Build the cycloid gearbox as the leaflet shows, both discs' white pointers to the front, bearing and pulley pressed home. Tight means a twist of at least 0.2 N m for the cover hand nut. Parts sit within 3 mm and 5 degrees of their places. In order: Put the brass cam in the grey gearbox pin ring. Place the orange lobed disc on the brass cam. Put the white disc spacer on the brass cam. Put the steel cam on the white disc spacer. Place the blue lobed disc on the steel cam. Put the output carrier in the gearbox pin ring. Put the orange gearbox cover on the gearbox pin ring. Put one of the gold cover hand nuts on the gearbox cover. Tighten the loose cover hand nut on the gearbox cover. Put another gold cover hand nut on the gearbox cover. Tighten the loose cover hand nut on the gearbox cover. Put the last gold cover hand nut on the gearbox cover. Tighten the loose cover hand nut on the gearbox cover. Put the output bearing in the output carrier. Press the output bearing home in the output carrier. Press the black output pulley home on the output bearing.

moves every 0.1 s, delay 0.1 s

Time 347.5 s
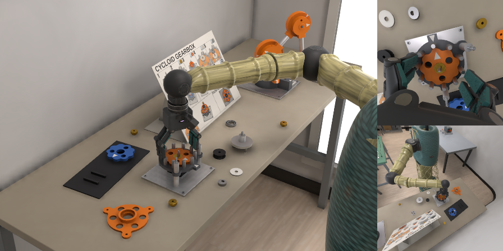C531 R495739603500600499410500456101e605683650

R502487500501502500500
R506477500501506500500e504492502
R512469499500511500489e509489504
R524467500499517500500e519486507
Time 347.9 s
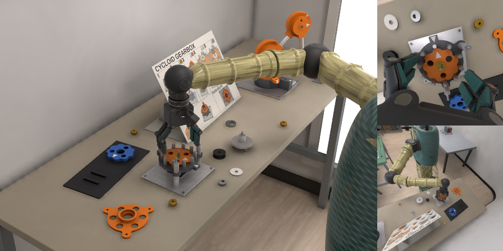C531 R496733603500600500408500460101e606681650

R535470501500523500472e531488510
R546483502500528500500e540493511
R554499502500531499484e547499511
R556516503499530499500e553508510
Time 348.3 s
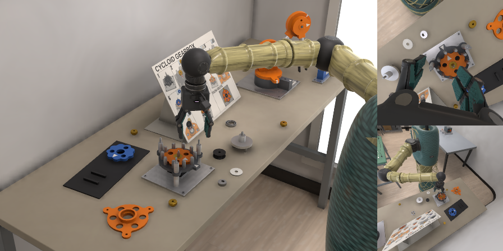C531 R510722604499600500400499492072e619676654

R553528503499528499496e551512507
R548540502500526499500e547517504
R540546501500524499500e539519501
R530545501499520499500e532517500
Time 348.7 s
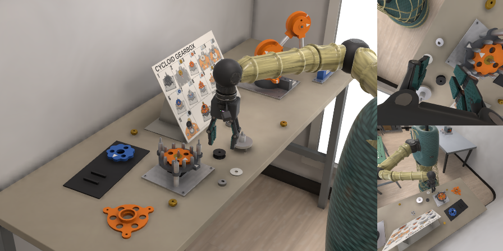C531 R533733605499600501406499535058e641681658

R520540501499514500500e522514499
R511529500500508500500e512511499
R506519500500504500500
R502510499
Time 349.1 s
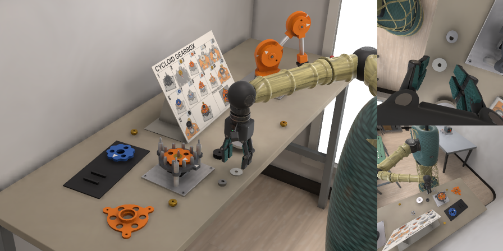C531 R543750606500600500417500555058e651688657

hold
hold
hold
R499502500
R499506500
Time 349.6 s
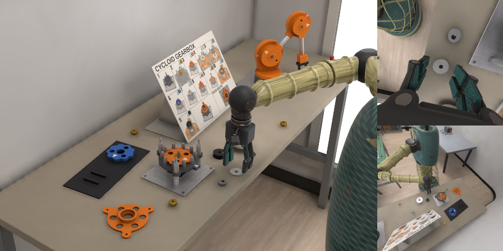C531 R544752606500600500417500556058e652688657

R499511500
R499513500
R499511500
R499507500
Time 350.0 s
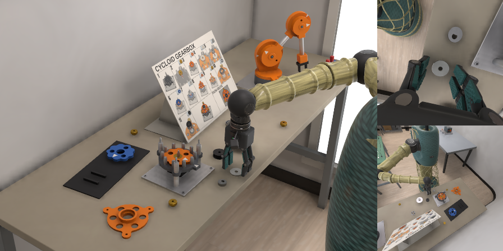C531 R543757606500600500417500556058e651690657

R500503500
hold
R500500499500500500460
R500500499500500500460
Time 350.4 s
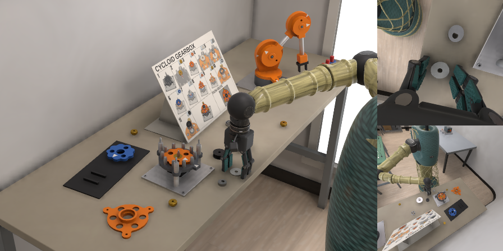C531 R543759606500600500417500556058e651690657

R500500500500500499460
hold
hold
hold
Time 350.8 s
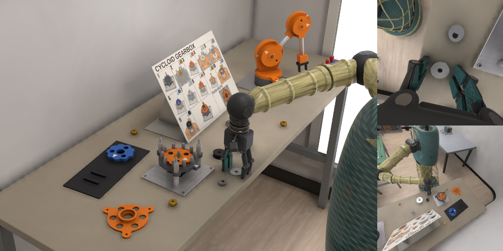C531 R543759606501600500417501556057e651690657

R500499499500500500460
R500499499500500500490
R499500499500500500490
R500500500500500500490
R500500500
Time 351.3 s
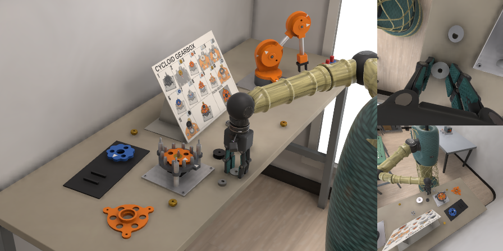C531 R543759606501600500417501556038e650690657

hold
hold
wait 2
R500493499
R498484499500502500500e500496501
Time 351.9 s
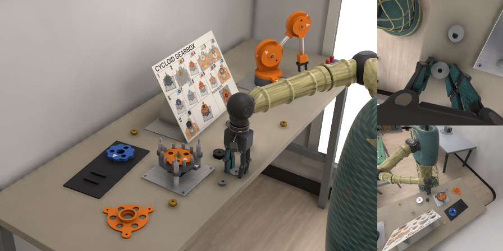C531 R543759606501600500417501556038e651690657

R495473499500505500500e496493501
R490463499500509500500e490489501
R482454498500514500500e481485501
R473450497500518500500e472481501
